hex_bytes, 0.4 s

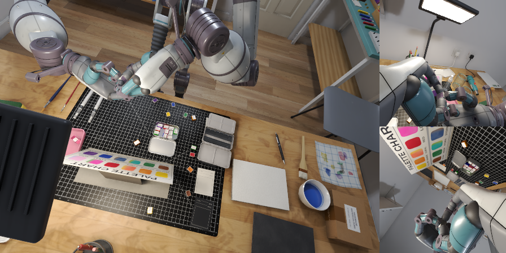R -105 392 337, 74 -64 -23, 60 77 -21, 3, tips 24 41 133, 27 74 136, 9 56 79. L -114 403 334, -76 64 16, 21 0 98, 0, tips 24 -43 133, 27 -72 135, 9 -53 85. Base. Camera 654, 15 87 47, 99 -17 0

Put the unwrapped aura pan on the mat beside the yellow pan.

7FB7FF801800800800F5F7FA7A38207F486A82C800800800800800800800800800FEF80D7F87FD8008008008007FE7CD800800800
